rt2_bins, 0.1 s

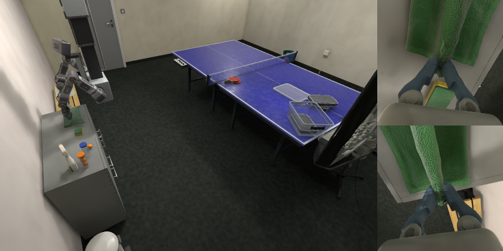R 336 -127 90, 1 17 -98, 100 -1 1, 4. L 340 149 91, 1 -18 -98, -100 1 -1, 4. Base. Camera 123 1931 1227, -39 -65 -65, -86 51 1

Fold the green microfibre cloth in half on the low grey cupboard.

0 120 128 118 128 128 128 235 120 129 118 128 128 128 238 128 128 128
